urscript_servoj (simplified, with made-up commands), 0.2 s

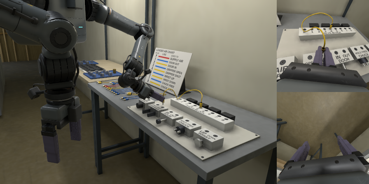R joints -35 97 9 136 -67 -15 136, 261 -383 157, 0 0 -100, 0 100 0, 94. L joints 67 40 -122 118 -21 -97 -30, 434 223 100, 79 35 -50, 40 -92 0, 11. Torso joints 574. Base. Camera 549 -805 456, -21 93 -30, 97 23 1
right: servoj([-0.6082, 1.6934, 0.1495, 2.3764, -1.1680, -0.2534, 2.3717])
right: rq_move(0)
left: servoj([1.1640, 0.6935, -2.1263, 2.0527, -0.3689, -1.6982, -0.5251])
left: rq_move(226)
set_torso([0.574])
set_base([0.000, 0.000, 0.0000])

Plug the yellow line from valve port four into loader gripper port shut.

left: servoj([1.1676, 0.6788, -2.1477, 2.0334, -0.3713, -1.6903, -0.5009])
left: rq_move(255)
set_base([0.000, 0.000, -0.0005])
